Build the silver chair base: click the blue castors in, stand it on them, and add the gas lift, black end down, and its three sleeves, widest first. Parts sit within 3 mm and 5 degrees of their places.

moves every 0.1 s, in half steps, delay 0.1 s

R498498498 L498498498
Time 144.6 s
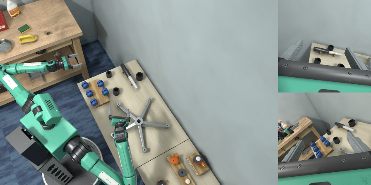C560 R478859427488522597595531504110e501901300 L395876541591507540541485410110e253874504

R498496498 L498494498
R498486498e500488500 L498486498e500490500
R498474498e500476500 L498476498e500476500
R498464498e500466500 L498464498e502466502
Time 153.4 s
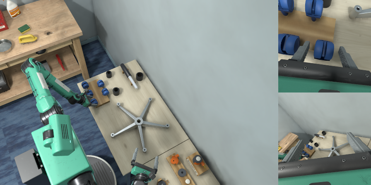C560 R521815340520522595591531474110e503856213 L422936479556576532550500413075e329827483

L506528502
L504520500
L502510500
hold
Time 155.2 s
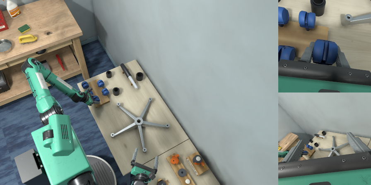C560 R521815340520522595591531474110e503856213 L432927478557577529546500411049e330827484

L601496472500518500500
L596498460500518502500
L590498449500518502500e559590511
L585498437500518500500
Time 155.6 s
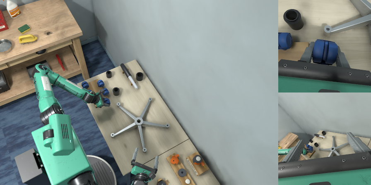C560 R521815340520522595591531474110e503856213 L454927471559578521533500406049e338847486

L578498428500520500500
L567500419500518500500
L559498412500518500500
L556498408500518500500
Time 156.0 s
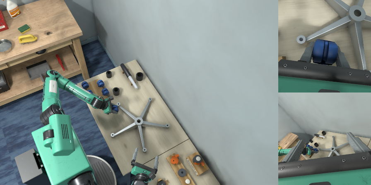C560 R521815340520522595591531474110e503856213 L471927454561578512519500402049e353865487

L554500408500518502500
L552500408500516502500
L552500408500516500500
L552498408500518500500
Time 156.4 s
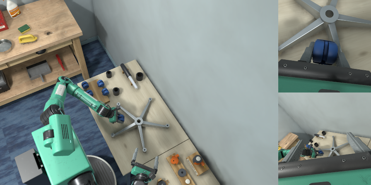C560 R521815340520522595591531474110e503856213 L484927434561579504506500400049e370879484

L550498408500518500500
L552498408500516500500
L552500408498516502500e588540459
L552500408498518502500e586534455
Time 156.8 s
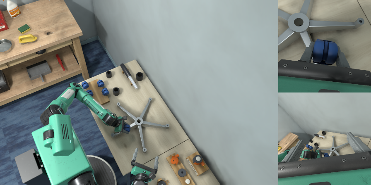C560 R521815340520522595591531474110e503856213 L496927413561579496493500400049e389889477

L550500408500518500500e586528455
L547498411500516500500e582520454
L543498419500514500500e574514456
L531496440498512500500e553508466
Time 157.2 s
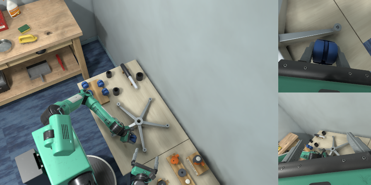C560 R521815340520522595591531474110e503856213 L507928393559580488480500402049e408896467

L517498463498508500500
L507498485
hold
L498498502500500500500
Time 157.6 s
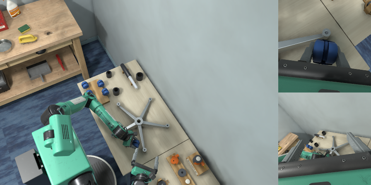C560 R521815340520522595591531474110e503856213 L511928385558580485476499403049e416897462

hold
L500498500
L508498497
L523498492
L541500485
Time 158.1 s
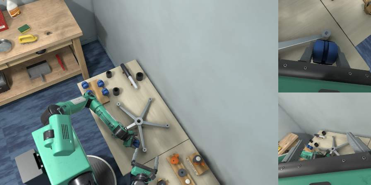C560 R521815340520522595591531474110e503856213 L512928385558580485476499403049e417897461

L552504480502500500500
L543508483
L527510490
L510514497
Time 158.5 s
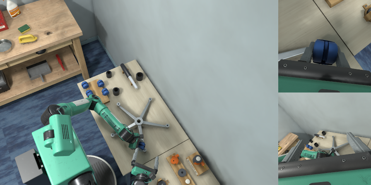C560 R522815340520522595591532474110e503856213 L523929382558580486475500403049e426896456

L500514500
L496516502
L496518502
hold
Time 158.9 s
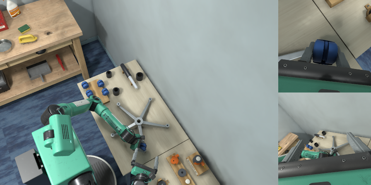C560 R521815340520522595591531474110e503856213 L524933381558580486476500403049e426897454

hold
L498498500
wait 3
L498496502
hold
L496498502
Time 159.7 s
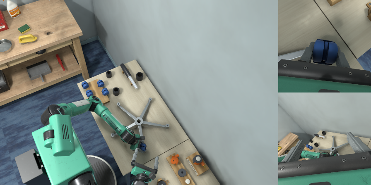C560 R521815340520522595591531474110e503856213 L524935381558580486475500403049e426898454

L496498502
hold
hold
L498500502
L498504502
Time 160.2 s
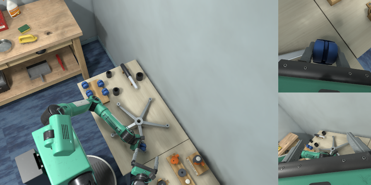C560 R521815340520522595591531474110e503856213 L524935381558580485475500403049e426898454

L498508502
L498510502
L498510502
L498510502
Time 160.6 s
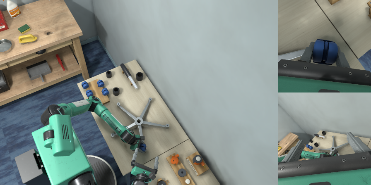C560 R521815340520522595591531474110e503856213 L524937381558580485475500403049e425898454

L498512502e495510492
L498516502
L500520500
L500520502
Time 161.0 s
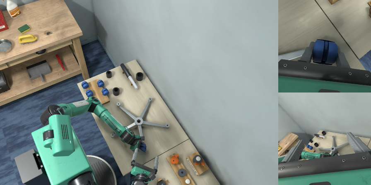C560 R521815340520522595591531474110e503856213 L524937381559580485475500403049e424900453

L500526502
L502530502
L500500502500500500500
L496500502500500502500
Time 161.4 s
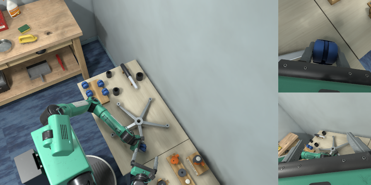C560 R521815340520522595591531474110e503856213 L524937381559579485475500403049e424900453

hold
hold
hold
hold
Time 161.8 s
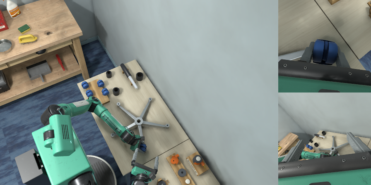C560 R521815340520522595591531474110e503856213 L525938381559580485475500403049e424899454

hold
L494498502500500502500
L494494502
L496492502
L496490502
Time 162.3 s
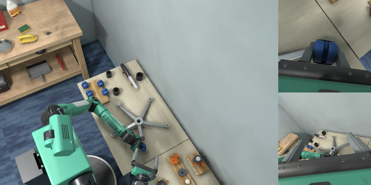C560 R522815340520522595591531474110e503856213 L524938381558580485475500403049e425899454

hold
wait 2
L498494502500498498521
L498498500
L496498500500500500500
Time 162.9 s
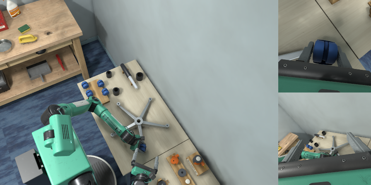C560 R521815340520522595591531474110e503856213 L524937381558580486476500403066e425899454

L496498500
L496486502
L490468503
L481442509
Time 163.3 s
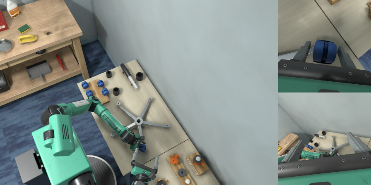C560 R521815340520522595591531474110e503856213 L524935381558580485476500403070e425899454

L472424520500498500505
L458436545500492498500e471484538
L446460570500488496500e442490546
L441480584500484496500e426490550
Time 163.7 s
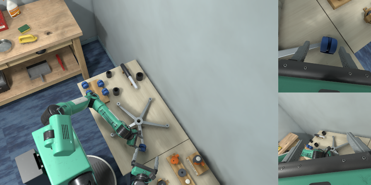C560 R522815340520522595591531474110e503856213 L517922388559580488479500402075e422895460

L441494590500484498500e418488550
L441500590500484498500
L441500590500484496500
L441498590500484496500
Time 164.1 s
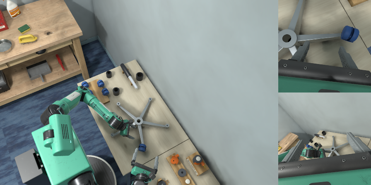C560 R521815340520522595591531474110e503857213 L504920408562578495492501400075e404892472

L439498589502482496500
L441498590502482496500
L441500590500484496500
L441500590500484498500e406456527
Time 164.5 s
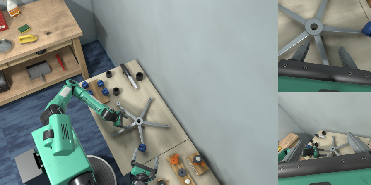C560 R521815340520522595591531474110e503857213 L491920428565576504505502400075e383884481

L441498590500484498500
L439498589500484496500
L439498589502484496500
L441498590502482496500
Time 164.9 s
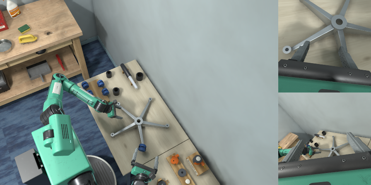C560 R521815340520522595591531474110e503857213 L478920448566574512517501401075e362873486

L441500590500482496500
L441498590500484496500
L441498590500484498500
L441500590500484498500
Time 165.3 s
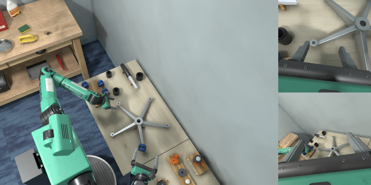C560 R521815340520522595591531474110e503857213 L464920468565573521530501404075e346857487

L441504588502482496500
L439510587502482496500
L441514588500484496500
L443518584500484496500
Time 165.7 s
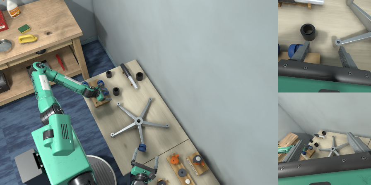C560 R521815340520522595591531474110e503857213 L451922488564571530542501409075e336841486

L448522576502486498500
L461518555502490498500
L475510532500492498500
L487504513
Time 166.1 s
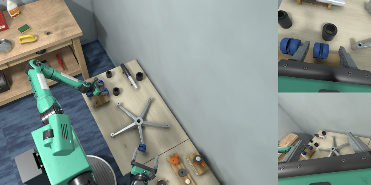C560 R521815340520522595591531474110e503856213 L442926503562569536550500413075e332833485

L496500504
hold
hold
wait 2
L500498496
